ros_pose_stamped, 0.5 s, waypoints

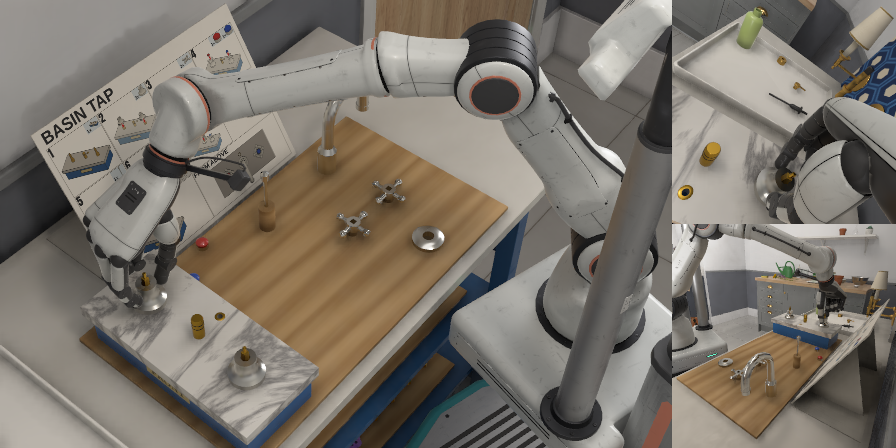R 416 581 129, -1 -1 -100, -17 99 0, 17, tips 18 39 176, 26 91 178, 9 63 98, -14 59 88, -31 57 80. Camera -523 920 1352, 54 -39 -75, -58 -82 1
pose: {position: {x: 0.4160, y: 0.5808, z: 0.1290}, orientation: {x: 0.085, y: -0.996, z: 0.002, w: 0.005}}
gripper: {position: 0.0172}
thumb: {thumb_x: 0.0176, thumb_y: 0.0386, thumb_z: 0.1762}
index: {index_x: 0.0260, index_y: 0.0909, index_z: 0.1781}
middle: {middle_x: 0.0093, middle_y: 0.0633, middle_z: 0.0984}
ring: {ring_x: -0.0137, ring_y: 0.0588, ring_z: 0.0885}
little: {little_x: -0.0306, little_y: 0.0573, little_z: 0.0798}

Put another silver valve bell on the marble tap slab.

pose: {position: {x: 0.4163, y: 0.5807, z: 0.1290}, orientation: {x: 0.084, y: -0.996, z: 0.002, w: 0.004}}
gripper: {position: 0.0000}
thumb: {thumb_x: 0.0107, thumb_y: 0.0596, thumb_z: 0.1749}
index: {index_x: 0.0353, index_y: 0.0702, index_z: 0.1747}
middle: {middle_x: 0.0093, middle_y: 0.0632, middle_z: 0.0980}
ring: {ring_x: -0.0137, ring_y: 0.0588, ring_z: 0.0887}
little: {little_x: -0.0301, little_y: 0.0573, little_z: 0.0794}
